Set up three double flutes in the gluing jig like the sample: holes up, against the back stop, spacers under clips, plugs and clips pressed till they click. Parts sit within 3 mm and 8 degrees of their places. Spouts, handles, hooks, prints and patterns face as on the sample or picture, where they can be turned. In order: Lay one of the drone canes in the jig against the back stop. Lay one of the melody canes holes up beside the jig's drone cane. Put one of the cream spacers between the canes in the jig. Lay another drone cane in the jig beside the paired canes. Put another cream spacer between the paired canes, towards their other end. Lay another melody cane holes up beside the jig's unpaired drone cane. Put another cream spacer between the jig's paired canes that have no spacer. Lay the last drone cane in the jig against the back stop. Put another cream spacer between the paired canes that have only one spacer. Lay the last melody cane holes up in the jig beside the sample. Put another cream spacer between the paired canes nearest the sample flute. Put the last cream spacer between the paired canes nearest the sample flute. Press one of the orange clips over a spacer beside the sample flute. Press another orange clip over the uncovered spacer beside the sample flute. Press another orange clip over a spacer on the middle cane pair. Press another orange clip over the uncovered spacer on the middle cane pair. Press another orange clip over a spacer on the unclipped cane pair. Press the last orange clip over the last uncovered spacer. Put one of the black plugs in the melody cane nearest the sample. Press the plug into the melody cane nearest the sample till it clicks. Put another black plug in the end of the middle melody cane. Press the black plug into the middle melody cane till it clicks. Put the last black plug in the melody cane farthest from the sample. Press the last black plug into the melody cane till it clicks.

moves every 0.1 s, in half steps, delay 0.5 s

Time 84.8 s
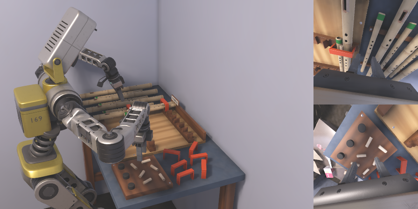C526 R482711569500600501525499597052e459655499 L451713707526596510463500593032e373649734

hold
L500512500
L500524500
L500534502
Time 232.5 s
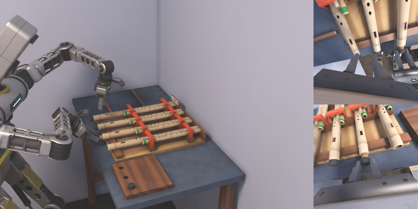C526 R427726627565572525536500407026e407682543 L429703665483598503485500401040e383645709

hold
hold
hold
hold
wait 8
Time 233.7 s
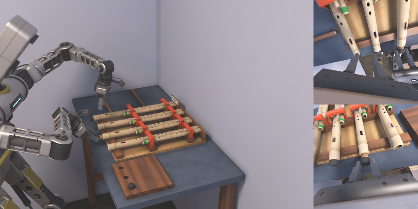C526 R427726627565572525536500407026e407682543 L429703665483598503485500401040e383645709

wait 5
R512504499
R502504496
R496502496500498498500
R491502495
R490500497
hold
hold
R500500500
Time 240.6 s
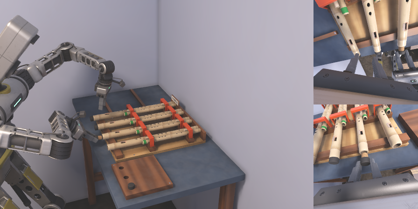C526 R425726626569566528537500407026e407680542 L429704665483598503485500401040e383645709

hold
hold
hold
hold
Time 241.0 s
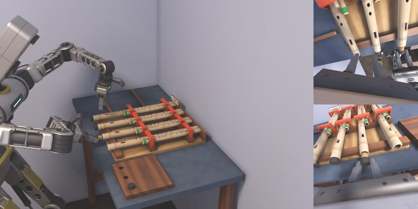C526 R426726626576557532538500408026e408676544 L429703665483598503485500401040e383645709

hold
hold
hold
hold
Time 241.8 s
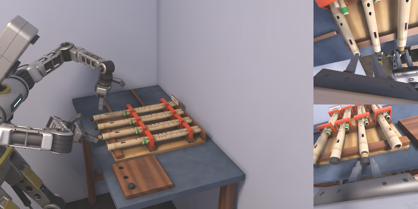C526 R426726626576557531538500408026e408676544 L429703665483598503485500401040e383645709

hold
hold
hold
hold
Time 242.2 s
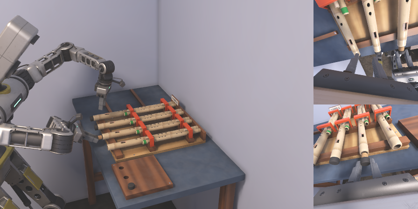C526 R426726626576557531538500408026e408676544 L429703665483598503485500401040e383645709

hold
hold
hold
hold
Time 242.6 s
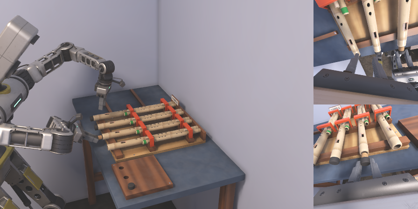C526 R426726626576557531538500408026e408676544 L429703665483598503485500401040e383645709

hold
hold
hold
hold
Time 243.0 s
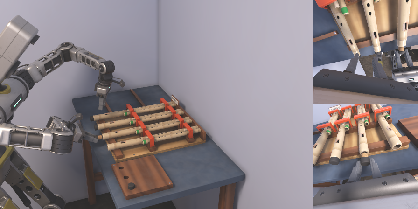C526 R426726626576557531538500408026e408676544 L429703665483598503485500401040e383645709

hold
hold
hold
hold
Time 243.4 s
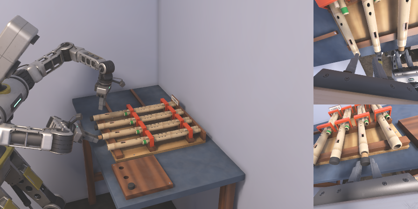C526 R426726626576557531538500408026e408676544 L429703665483598503485500401040e383645709

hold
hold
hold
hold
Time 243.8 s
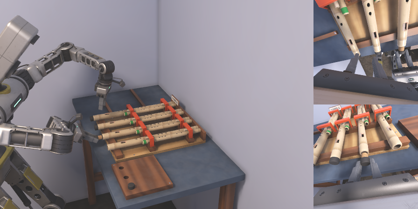C526 R426726626576557531538500408026e408676544 L429703665483598503485500401040e383645709

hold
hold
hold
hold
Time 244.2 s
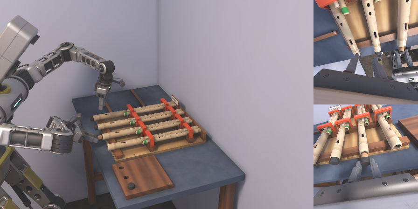C526 R426726626576557531538500408026e408676544 L429703665483598503485500401040e383645709

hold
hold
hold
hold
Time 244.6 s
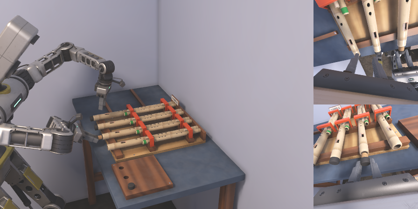C526 R426726626576557531538500408026e408676544 L429703665483598503485500401040e383645709

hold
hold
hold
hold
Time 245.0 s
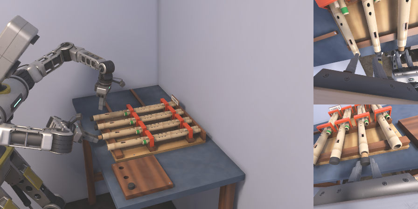C526 R426726626576557531538500408026e408676544 L429703665483598503485500401040e383645709

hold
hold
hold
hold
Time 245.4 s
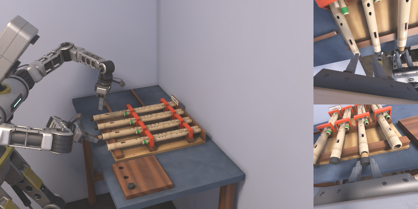C526 R426726626576557531538500408026e408676544 L429703665483598503485500401040e383645709

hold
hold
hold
R502500502e501490506
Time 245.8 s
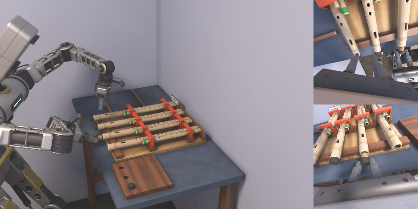C526 R426726626576557531538500408026e408676544 L429703665483598503485500401040e383645709

R506500505e503482510
R509500505e503480510
R512500503e501484508
R515500506e501488506
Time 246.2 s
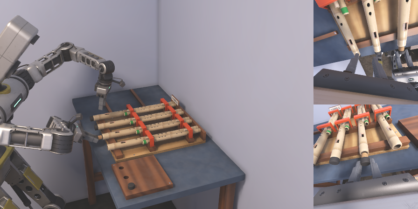C526 R426726626576557531538500408026e408676544 L429703665483598503485500401040e383645709

R515500506
R514500504500500498500
R514500504
hold
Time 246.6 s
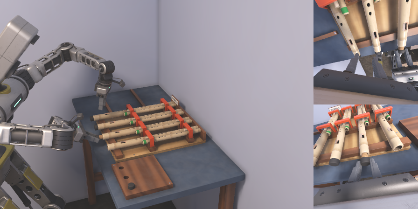C526 R427726627576557531538500408026e409673545 L429704665483598503485500401040e383645709

hold
hold
hold
R500500500500500500500
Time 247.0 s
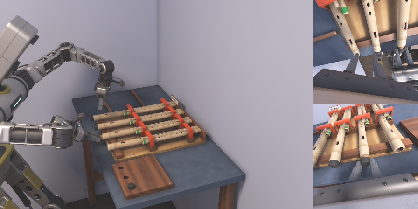C526 R429726628576557532539500408026e409672546 L429703665483598503485500401040e383645709

hold
hold
hold
R500500500500500500512
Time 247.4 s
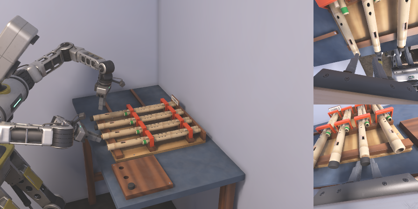C526 R429726628576557532538500408026e409672546 L429703665483598503485500401040e383645709

hold
hold
R493502495
R483502490
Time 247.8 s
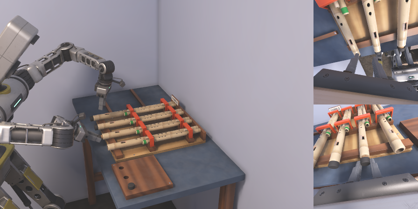C526 R429726628576557532538500408026e409672546 L429703665483598503485500401040e383645709

R477502489497502506500
R479500490495504511500
R490500483494502515500
R505500474494502517500
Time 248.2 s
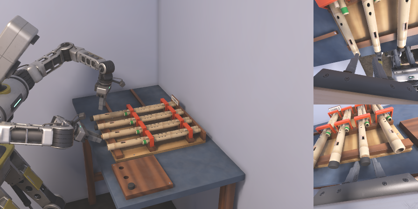C526 R429726628576557531538500408038e409672546 L429703665483598503485500401040e383645709

R515500476494502517500
R516498484494502513500
R517498492
R518500500
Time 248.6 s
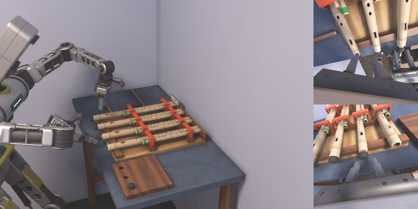C526 R425727625573562529537500407038e409672545 L429703665483598503485500401040e383645709

R528498505
R539496509
R545492507e502486502
R550492506e502486502
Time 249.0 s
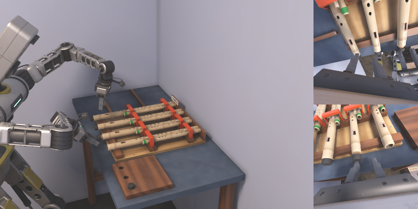C526 R427727621567570525536500407038e410670540 L429703665483598503485500401040e383645709

R544494503e500498502
R542496503e500502502
R522498499
R501502494
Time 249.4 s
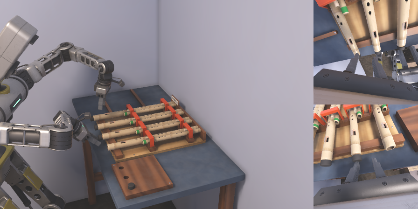C526 R429727621564572526538500407038e410669539 L429703665483598503485500401040e383645709

R494504495
R494504499
hold
hold
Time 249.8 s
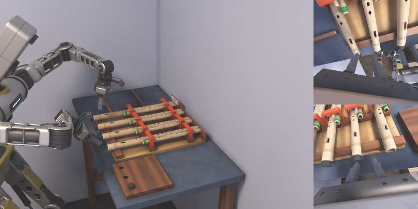C526 R430726622563573527539500408038e410668539 L429703665483598503485501401040e383645709

R486496496500500500504
R477488489496496500500
R489476473478478498500
R511470457457458493500
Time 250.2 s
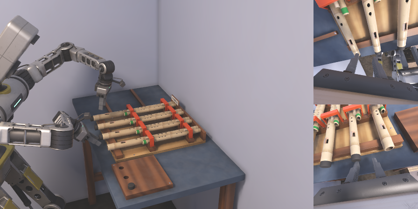C526 R429727621566570526536500407038e410669539 L429703665483598503485500401040e383645709

R531476437443444491500
R545486425437438491500e492408449
R554492416435436491500
R557496410435436491500
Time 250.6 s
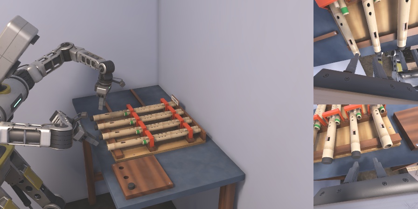C526 R426725619566571525539497408042e410668539 L429703665483598503485500401040e383645709

R559500408435436491500
R559500408433434490500e477438471
R559500406433434490500e479452475
R561498406433436490500e484486460
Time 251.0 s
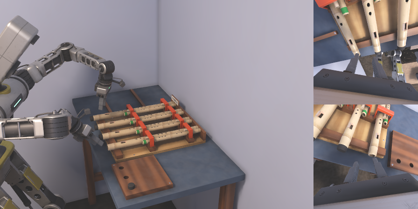C526 R433721605561577520570460441042e409652530 L429704665483598503485500401040e383645709

R561500406435436491500e487518438
R559500406435434491500e487532436
R559500408433434488500e485536436
R561500410433434488500e483540440
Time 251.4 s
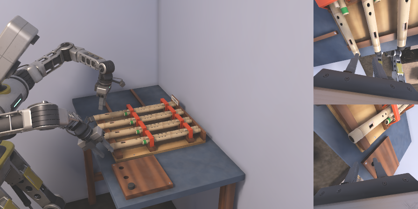C526 R444720588559580512581441495042e405637521 L429703665483598503485500401040e383645709

R558502414435438491500e482534448
R551504423441442491500e484524462
R539506444451452492500e487524470
R524512465464464494500e492520481
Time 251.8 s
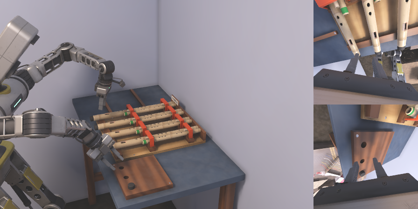C526 R459720565562578501559453566042e401638510 L429704665483598503485500401040e383645709

R512508483480482496500e497510492
hold
R500500500500500500500
hold
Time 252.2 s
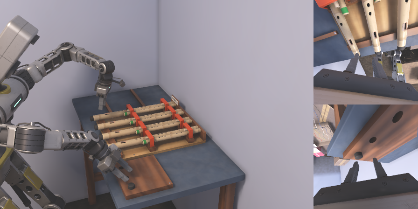C526 R470721548568573496519488597042e398645499 L429703665483598503485500401040e383645709

hold
R500510500
R500520500
R500528500
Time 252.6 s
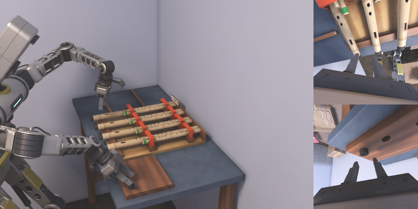C526 R472722544571571495507500600042e397648496 L429703665483598503485500401040e383645709

R500528500
R500524500
R500516500
R500508500
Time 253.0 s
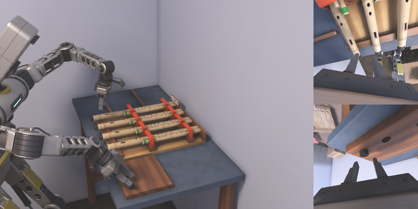C526 R472724544570571495507500600042e397648496 L429703665483598503485500401040e383645709

hold
hold
hold
R500500500500500500472
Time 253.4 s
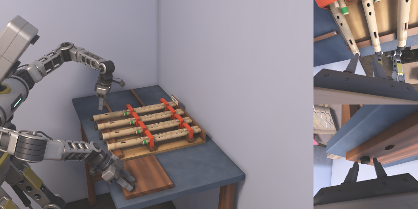C526 R473729544570571495507500600042e398652497 L429703665483598503485500401040e383645709

hold
hold
hold
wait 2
R500494500
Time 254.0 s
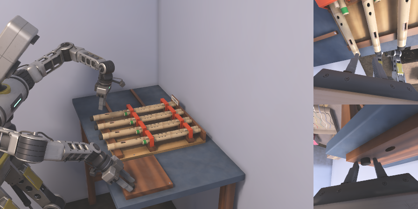C526 R473730544570571495507500600042e398653497 L429703665483598503485500401040e383645709

R500486500
R500474500
R500462500
R491460511512512501500
R472472531534534506500
R454486549551552508500
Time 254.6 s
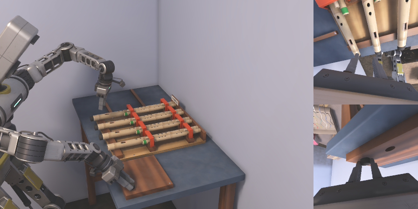C526 R473729544570571495507500600026e398652497 L429704665483598503485500401040e383645709

R443494562561560509500e506518505
R438498569565562509500
R435500575565564511500
R433502575565564511500
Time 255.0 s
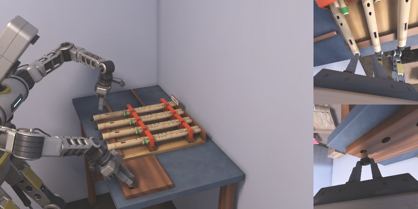C526 R472723544570571495508499600026e397649496 L429703665483598503485500401040e383645709

R433502575565566509500
R435502575567566510500
R435500575567564510500
R437500575565564509500
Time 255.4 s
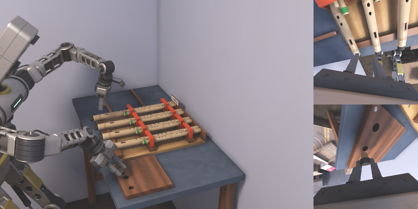C526 R460720558564577499550459576026e398652497 L429704665483598503485500401040e383645709

R439502576565566509500e512560538
R441504574567566512500e507566543
R444506570567564510500e501574544
R461514562565564509500e493580545
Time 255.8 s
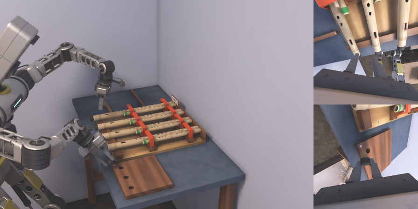C526 R448720572560580506576441527026e400662500 L429703665483598503485500401040e383645709

R486528551561562509500
R510530535553554508500
R526520521542540507500
R525508511526524503500
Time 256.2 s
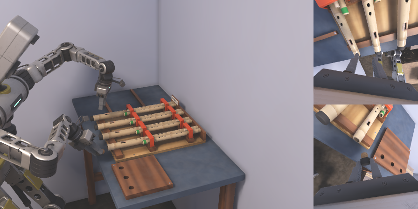C526 R433721590560578518575453453026e402675508 L429703665483598503485500401040e383645709

R514504504
hold
hold
hold
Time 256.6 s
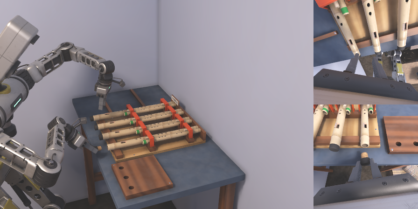C526 R428725600564573524549485414026e399692516 L429703665483598503485500401040e383645709

R508498503
R515496506
R517496508
R517498508
